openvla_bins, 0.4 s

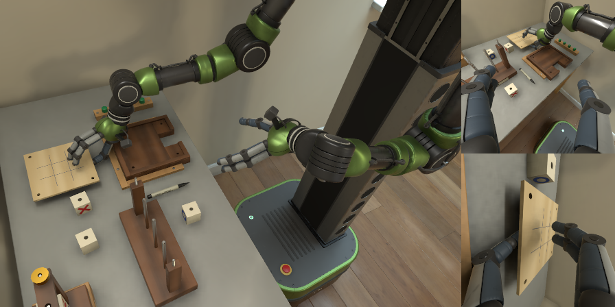R -399 21 955, -64 76 -12, -21 -32 -92, 44, tips 0 -31 146, 12 30 146, -12 30 146. L 12 -27 817, -88 7 48, 30 -70 65, 126, tips 0 75 145, 12 -74 147, -12 -74 147. Base. Camera 1619, 11 -65 -75

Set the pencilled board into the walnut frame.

128 127 127 122 129 129 68 128 132 128 128 125 128 128 125 128 128 128 128 128 128 128 255 128 128 128 128 128 128 128 128 128 128 128 128
